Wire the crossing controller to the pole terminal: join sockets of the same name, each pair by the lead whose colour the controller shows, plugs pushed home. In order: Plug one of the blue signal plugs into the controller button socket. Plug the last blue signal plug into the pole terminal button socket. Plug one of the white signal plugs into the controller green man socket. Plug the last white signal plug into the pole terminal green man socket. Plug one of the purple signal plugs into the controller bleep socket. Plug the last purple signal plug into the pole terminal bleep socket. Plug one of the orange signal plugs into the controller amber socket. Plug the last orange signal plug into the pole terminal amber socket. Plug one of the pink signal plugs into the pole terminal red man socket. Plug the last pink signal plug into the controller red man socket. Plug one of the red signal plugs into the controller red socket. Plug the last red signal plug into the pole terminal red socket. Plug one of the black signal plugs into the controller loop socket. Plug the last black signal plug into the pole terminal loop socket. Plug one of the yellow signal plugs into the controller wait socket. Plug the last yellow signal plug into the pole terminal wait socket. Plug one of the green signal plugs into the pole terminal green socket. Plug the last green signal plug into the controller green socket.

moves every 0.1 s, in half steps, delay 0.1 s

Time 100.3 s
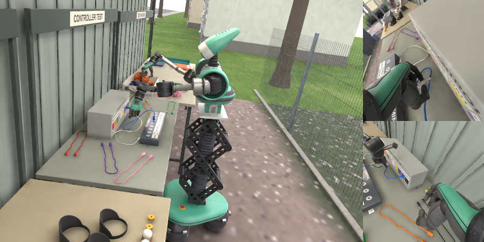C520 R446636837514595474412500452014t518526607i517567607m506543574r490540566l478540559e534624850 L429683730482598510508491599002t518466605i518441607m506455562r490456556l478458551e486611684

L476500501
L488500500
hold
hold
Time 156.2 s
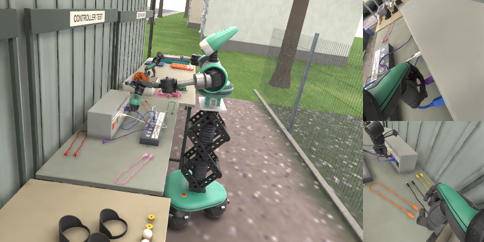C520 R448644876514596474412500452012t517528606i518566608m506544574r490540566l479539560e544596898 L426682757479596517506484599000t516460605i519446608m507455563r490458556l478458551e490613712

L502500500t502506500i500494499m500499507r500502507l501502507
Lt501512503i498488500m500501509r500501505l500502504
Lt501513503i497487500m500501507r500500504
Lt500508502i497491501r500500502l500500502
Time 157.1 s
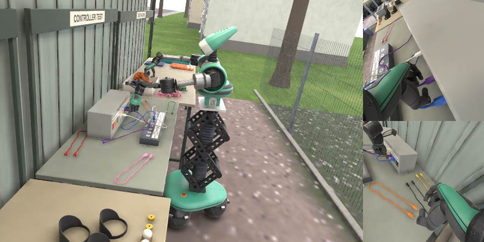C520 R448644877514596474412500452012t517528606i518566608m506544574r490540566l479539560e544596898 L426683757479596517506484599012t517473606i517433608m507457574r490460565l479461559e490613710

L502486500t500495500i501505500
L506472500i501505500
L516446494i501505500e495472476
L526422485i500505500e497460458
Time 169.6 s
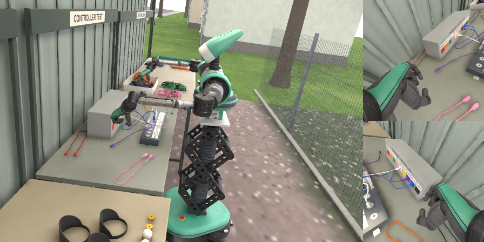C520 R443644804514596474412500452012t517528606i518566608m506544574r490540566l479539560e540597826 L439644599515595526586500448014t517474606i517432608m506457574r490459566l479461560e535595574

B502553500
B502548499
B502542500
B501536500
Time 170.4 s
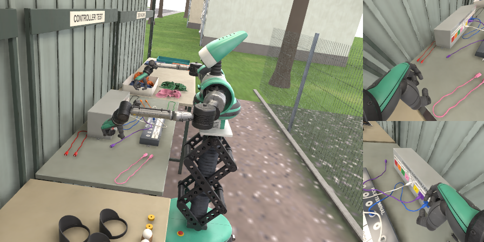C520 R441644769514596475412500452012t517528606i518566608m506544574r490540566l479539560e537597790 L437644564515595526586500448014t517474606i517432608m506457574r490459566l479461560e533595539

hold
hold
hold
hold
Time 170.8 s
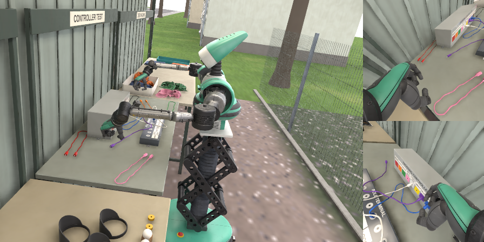C520 R441644768514596474412500452012t517528606i518566608m506544574r490540566l479539560e537597789 L437644562515595525586500448014t517474606i517432608m506457574r490459566l479461560e532595537

hold
R502492486
R503488472
R504486444
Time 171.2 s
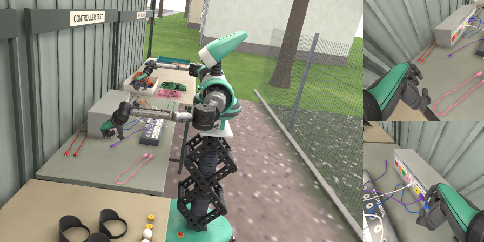C520 R441644767514596474412500452012t517528606i518566608m506544574r490540566l479539560e538597789 L437644562515595526586500448014t517474606i517432608m506457574r490459566l479461560e533595537

R506488418
R507490394
R507494380500502500500
R506498376500504500500
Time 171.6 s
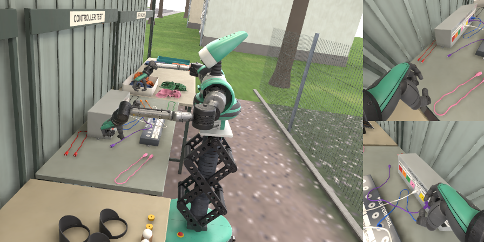C520 R442642751514596475412500452012t517528606i518566608m506544574r490540566l479539560e538596789 L437644562515595525586500448014t517474606i517432608m506457574r490459566l479461560e532595537

R504502376498508500500
R502506376498516502500e474498493
R502510376500522502500t500498500i499502500
R502510376500526500500
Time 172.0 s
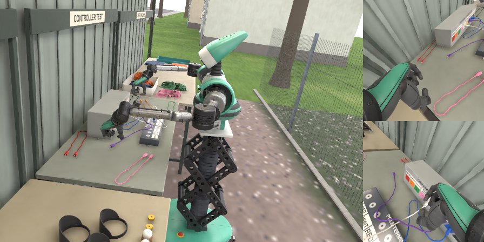C520 R443643722512596474409500460012t517528606i518566608m506544574r490540566l479539560e531596787 L437644562515595525586500448014t517474606i517432608m506457574r490459566l479461560e532595537

R500514376498526500500
R497518378498526500500
R497522380500526500500e419510452
R493526380500526500500e412512440
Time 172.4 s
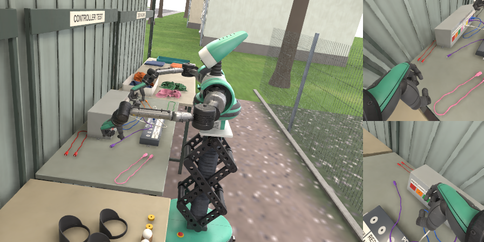C520 R443646697507596472403501477015t517526606i517568608m506544574r490540566l479539560e517599779 L437644562515595525586500448014t517474606i517432608m506457574r490459566l479461560e533595537

R489530380500528502500e410518427
R487538382500528500500e411526413
R483540384500528500500e417528402
R477548391500530500500e427534392
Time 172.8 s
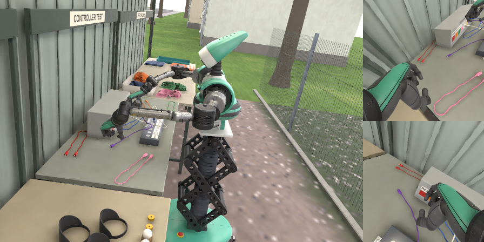C520 R441652675503596472400501493015t517526606i517568608m506544574r490540566l479539560e503602767 L437644562515596525586500448014t517474606i517432608m506457574r490459566l479461560e533595537

R471556397500530502500e439538386
R463564405500532502500e453540383
R456578417500532500500e467544381
R446588438500532500500e481546389
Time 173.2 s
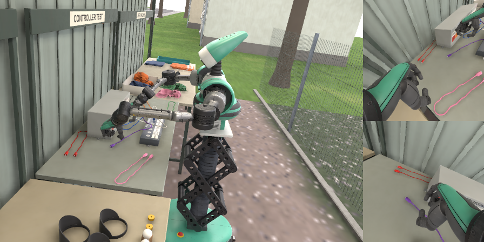C520 R435663653496596472401500514015t517526606i517568608m506544574r490540566l479539560e489609744 L437644562515596525586500448014t517474606i517432608m506457574r490459566l479461560e533595537

R443592456502528502500e493546400
R451596477502522502500e504546420
R464590491500514500500e510540444
R480570501e511530468
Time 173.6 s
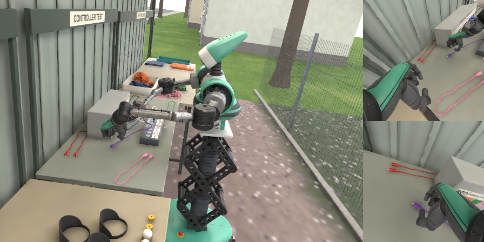C520 R423684642491596475406500534015t517526606i517568608m506544574r490540566l479539560e488620720 L437644562515595525585500448014t517474606i517432608m506457574r490459566l479461560e533595537

R494548504e508520486
R498522506500502502500
hold
hold
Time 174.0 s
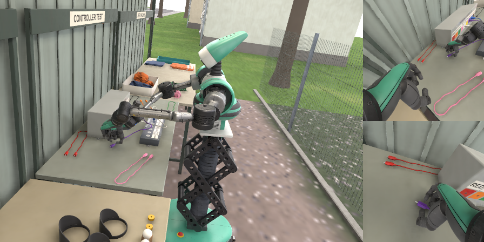C520 R421692642490596474406500535015t517526606i517568608m506544574r490540566l479539560e489623718 L437644562515595525586500448014t517474606i517432608m506457574r490459566l479461560e533596537

hold
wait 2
R500500504
hold
hold
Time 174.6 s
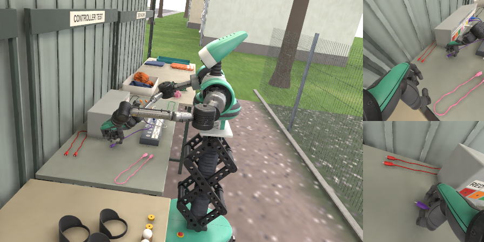C520 R421693642490596474407500536015t517526606i517568608m506544574r490540566l479539560e489623718 L437644562515595525586500448014t517474606i517432608m506457574r490459566l479461560e533596537

hold
R500500500
R498504502500502500500
R494506502
R494508502500504500500
R494508502500504500500
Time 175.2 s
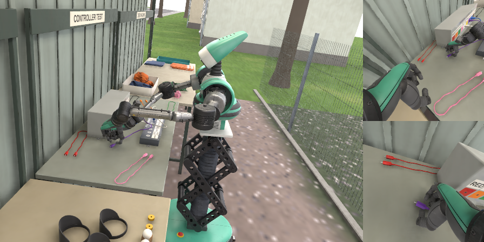C520 R420693643490596475407500537015t517526606i517568608m506544574r490540566l479539560e489623717 L437644562515595525586500448014t517474606i517432608m506457574r490459566l479461560e533596537

R494508502500504500500
R494508502
R498510500
R498512502
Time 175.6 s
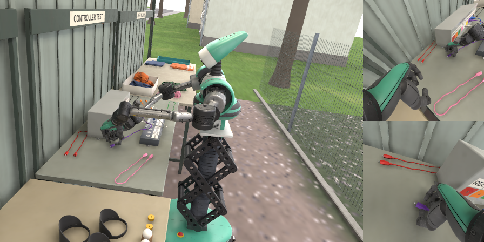C520 R419695643489596475408500539015t517526606i517568608m506544574r490540566l479539560e489624716 L437644562515595525586500448014t517474606i517432608m506457574r490459566l479461560e533596537

R500512500
R500510502
R500510500
R500512500
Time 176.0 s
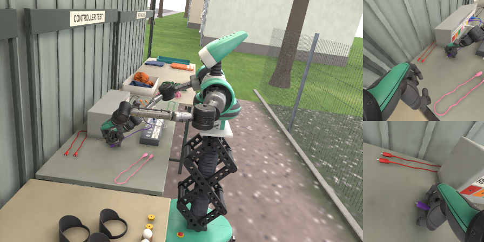C520 R419698643489596475408500539015t517526606i517568608m506544574r490540566l479539560e490625715 L437644562515595525586500448014t517474606i517432608m506457574r490459566l479461560e533596537

R502512500
R502512500
R500500500
Rt500500501
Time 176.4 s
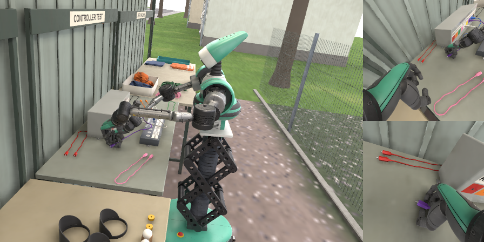C520 R419700643489596475408500539015t517526606i517568607m506544574r490540566l479539560e490626715 L437644562515595525586500448014t517474606i517432608m506457574r490459566l479461560e533596537

hold
hold
hold
hold
Rt500501500i500499500
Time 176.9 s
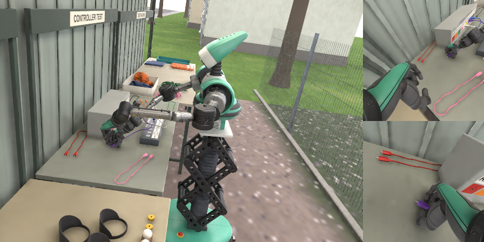C520 R419699643489596475408500539015t517526606i517568608m506544574r490540566l479539560e490626715 L437644562515595525586500448014t517474606i517432608m506457574r490459566l479461560e533596537

Rt500505500i500495500
hold
Ri500495500
Ri501495500
Rt500501500i501495500
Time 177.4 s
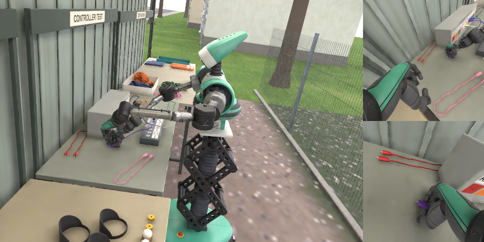C520 R419699643489596475408500539007t517531606i518562608m506544574r490540566l479539560e490626715 L437644562515595525586500448014t517474606i517432608m506457574r490459566l479461560e533596537

Rt500502500i500497500
Rt501505498i501494497m500500499l500500499
Rt502515492i503486491m500500497r500501498l500500497
Rt503523486i505479484r500500497
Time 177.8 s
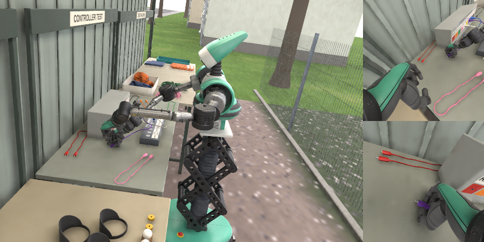C520 R419699643489596475408500539005t518532606i518559608m506544574r490540566l479539559e490626715 L437644562515595525586500448014t517474606i517432608m506457574r490459566l479461560e533596537

Rt502520488i504482488m500500497r500500497
Rt502518491i503484492m500500497r500500497l501501498
Rt501513494i502488495m500500497r500500497l501501498
Rt501510495i502490496m500500497l501501498
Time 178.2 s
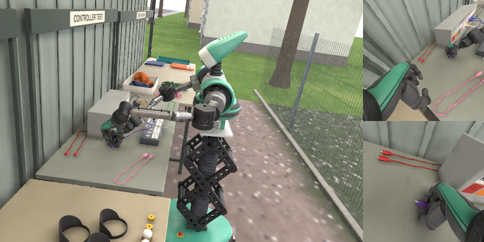C520 R419700643489596475408500539002t518534606i519558607m507544569r490540562l479540556e490626715 L437644562515595525586500448014t517474606i517432608m506457574r490459566l479461560e533596537

Ri502489495m500500497r500500497l500500498
Rm500500497l500500498
hold
Rt501511494m500500497r500501498l500501498
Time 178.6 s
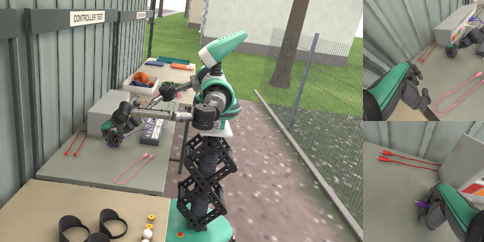C520 R419699643489596475408500539003t518534606i518558607m507544565r490540559l479540553e490626715 L437644562515595525586500448014t517474606i517432608m506457574r490459566l479461560e533596537

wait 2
Rm500501499r500501499l500501499
hold
R502500500
Ri502490495r499501499
hold
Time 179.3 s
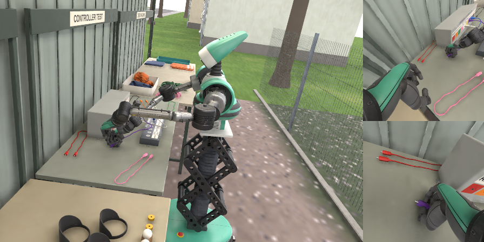C520 R419699643489596475408500539003t518534606i518558607m507545563r490542556l478542551e490626715 L437644562515595525586500448014t517474606i517432608m506457574r490459566l479461560e533596537

R500502498
hold
R500500500t502512493i502489495r500501500
R500492500t502515491i503486493
R500480500t502517490i503484492
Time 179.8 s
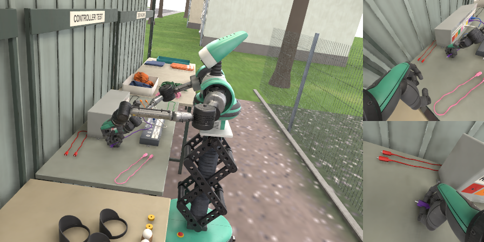C520 R419699643489596475408500539003t518534606i519558607m507545563r490543556l478542551e490626715 L437644562515595525586500448014t517474606i517432608m506457574r490459566l479461560e533596537

R502458504t501513493i502488495m500500499r500501499
R508436510t501511494i502490496
R517416522i502490495e485464550
R527406533t502514491i503487492m500500501e488456564
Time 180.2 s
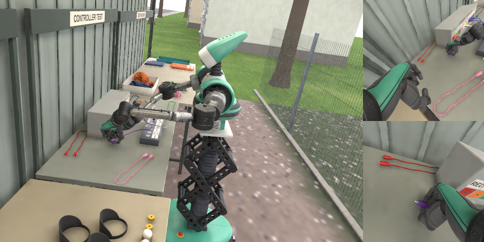C520 R420692644489596475408500539003t517534606i518558608m507545562r490544555l478542551e489624719 L437644562515595526586500448014t517474606i517432608m506457574r490459566l479461560e533596537

R539402539t502517489i503484490e492458570
R549404537t503519487i504482489e498460566
R561410534t503522486i504481488e502464562
R567412532t504523484i505479485e506466556
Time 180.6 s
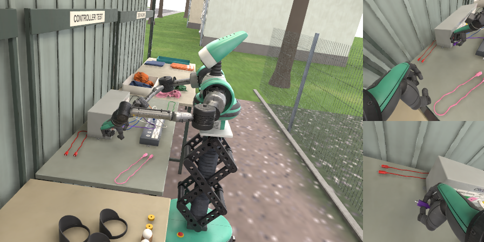C520 R429670652489596475408499539002t518534606i519558607m507545563r490544555l478542551e488613736 L437644562515595526585500448014t517474606i517432608m506457574r490459566l479461560e532596537

R567424530t503523484i505478485e507472548
R559432524e507474536
R547452519e505480524
R530468511500502498500
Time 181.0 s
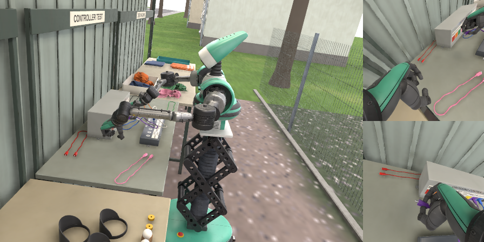C520 R442655657489596475408499539002t518535605i518558607m507545563r490544555l478542551e489608744 L437644562515595526586500448014t517474606i517432608m506457574r490459566l479461560e533596537

R516486506
Rt503520486i505480487m500500499
R500498500t502516489i503483490m500501498l500500499
Rt502512493i503487494r500501499
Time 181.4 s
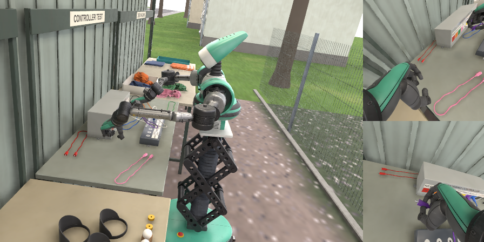C520 R445652659489596475408500540002t518535605i518558607m507545563r490544555l478542551e489607745 L437644562515595525586500448014t517474606i517432608m506457574r490459566l479461560e533596537

Rt501509494i502490495r500500499
Rm500500501
Ri502489494r500499500l500500501
B501496498
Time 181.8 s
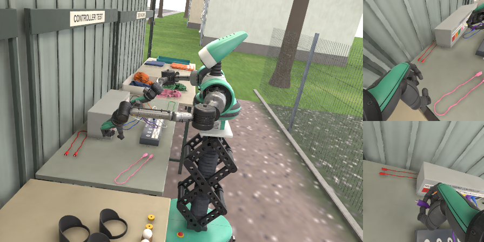C520 R445652658489596475408500540003t518534606i519559608m507546562r490544555l478542550e489607745 L437644562515595525586500448014t517474606i517432608m506457574r490459566l479461560e533596537

B502490495
B504481491
B506473486
B508464482
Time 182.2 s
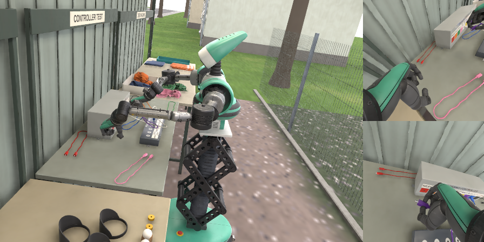C520 R444652665489596476409500541003t518534606i518558608m507546562r490543555l477542551e490607753 L434644569516595526585500447014t517474606i517432608m506457574r490459566l479461560e528596545

B509457479
B510451476
B511446473
B512440470
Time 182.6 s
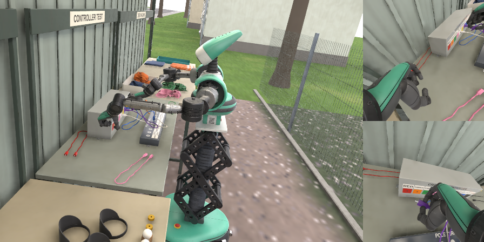C520 R441652692487596476412500547003t518534606i518558608m507546562r490543555l477542551e493607778 L425644597518595524581500441014t517474606i517432608m506457574r490459566l479461560e517596567

B513435468
B514432466
B514429464
B514428463
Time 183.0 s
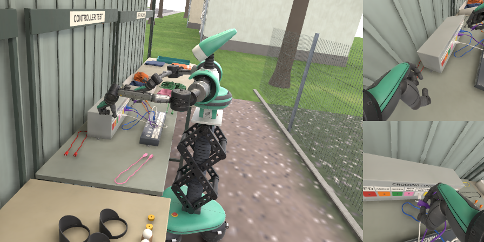C520 R440652731485596477417500555003t518534606i518558608m507546562r490543555l477542551e500607813 L415644637520595522575500434014t517474606i517432608m506457574r490459566l479461560e503596600

B514427464
B514428464
B514429465
B513432466
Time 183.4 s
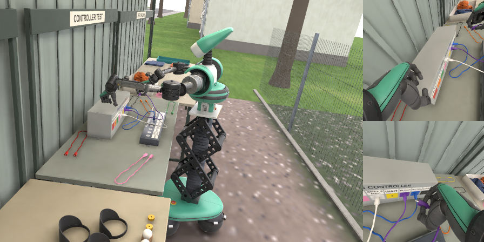C520 R443652769483596479422500563003t519534606i518558608m507546562r490543555l477542551e509607840 L409644678522595520569500427014t517474606i517432608m506457574r490459566l479461560e495596628

B513436468
B512440469
B511445472
B510451476
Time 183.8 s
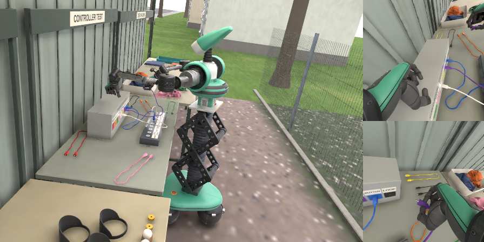C520 R449652807481596480428500570003t519534606i518558608m507546562r490543555l477542551e522607872 L407644720524596518561500421014t517474606i517432608m506457574r490459566l479461560e488596662

B509458479
B508465482
Rt499513493i503487493r500500501l501500500 B506473486
Rt498516491i503485491m500499501 B504481491
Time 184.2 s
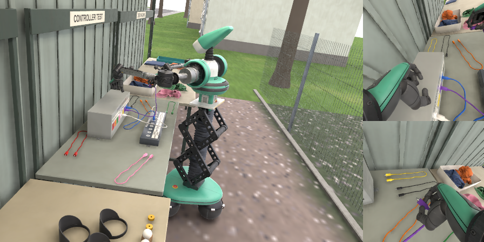C520 R456652832480596481433500574003t521534606i518558608m507546562r490543555l477542551e532607892 L408644749525596516556500417014t517474606i517432608m506457574r490459566l479461560e485596685

Rt498518489i504482489 B502489495
Rt497521486i504481487
Rt497523484i504479485
Rt497524483i505479484
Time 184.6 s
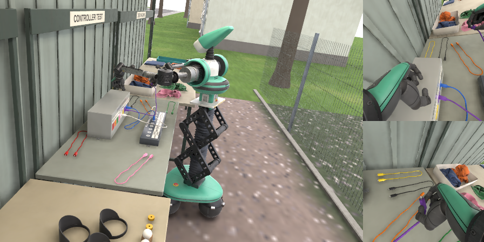C520 R458652839479596482435500576002t523534606i519557607m507545563r490543556l478542551e535607898 L409644756525596516555500416014t517474606i517432608m506457574r490459566l479461560e484596692

hold
Rt497523484
hold
hold
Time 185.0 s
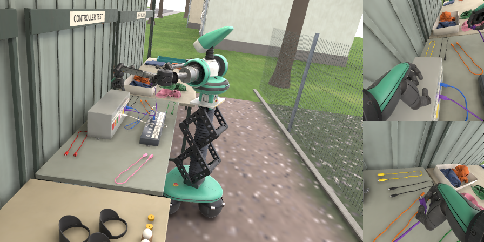C520 R458652839479596482435500576002t523534606i518557607m507545563r490543556l478542551e535607898 L409644756525595516555500416014t517474606i517432608m506457574r490459566l479461560e484596692

hold
R500500500
hold
hold
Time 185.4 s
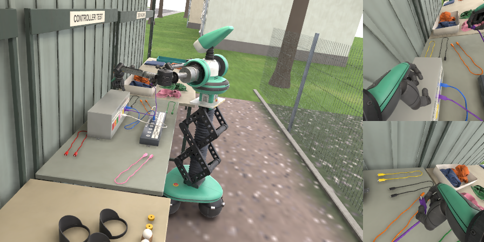C520 R458652838479596482435500576002t523534606i518557607m507545563r490543556l478542551e535608898 L409644756525595516555500416014t517474606i517432608m506457574r490459566l479461560e484596692

hold
hold
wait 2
Re504530495
Rt496523483i505478483e511566487
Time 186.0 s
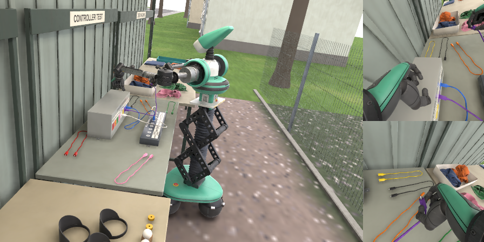C520 R458652838479596482435500576002t523534606i518557607m507545563r490543556l478542551e535608898 L409644756525595516555500416014t517474606i517432608m506457574r490459566l479461560e484596692

Re514586479
R500498504e517588471
Re517586464
Re517582460
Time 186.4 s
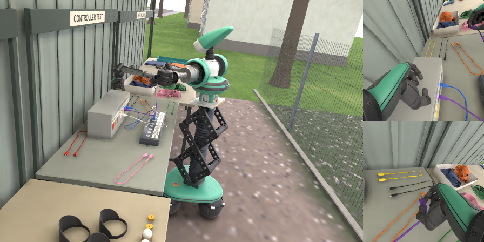C520 R458652838480596481434501575002t522535606i518557607m507545563r490543556l478542551e538627892 L409644756525595516555500416014t517474606i517432608m506457574r490459566l479461560e484596692

Re518578452
Re519574445
Re520568438
Re520564434
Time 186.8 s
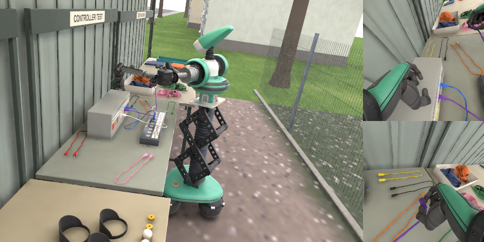C520 R458652838480596481434501575002t522535606i518557607m507545563r490543556l478542551e541639884 L409644756525595516555500416014t517474606i517432608m506457574r490459566l479461560e484596692

Re519560427
R500500504e516546435
Rt495523483e509524461
hold
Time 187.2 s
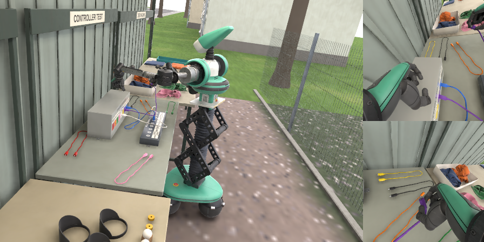C520 R458652838480596481434501575002t522535606i518557607m507545563r490543556l478542551e545651870 L409644756525595516555500416014t517474606i517432608m506457574r490459566l479461560e484596692

hold
hold
hold
hold
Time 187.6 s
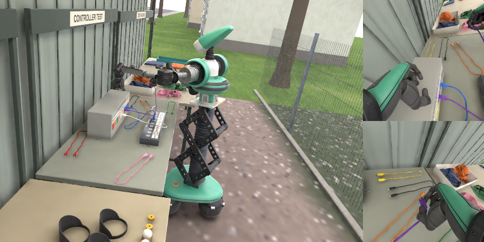C520 R458652838480596482434501575002t520535606i518558608m507545563r490543556l478542551e545652868 L409644756525595516555500416014t517474606i517432608m506457574r490459566l479461560e484596692

R501496497505496502500e497494511
R503494492511492503500e494488523
R504494487519484506500e493480535
R506496481527476509500e498482535
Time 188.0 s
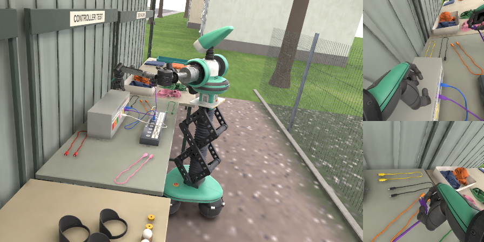C520 R458652837478597488431494572002t519535606i518558608m507545563r490543556l478542551e544650871 L409644756525595516555500416014t517474606i517432608m506457574r490459566l479461560e484596692

R507496474533468512500e500484531
R510498468538464512500e503488523
R511498461540464513500e505494513
R513498455540464513500
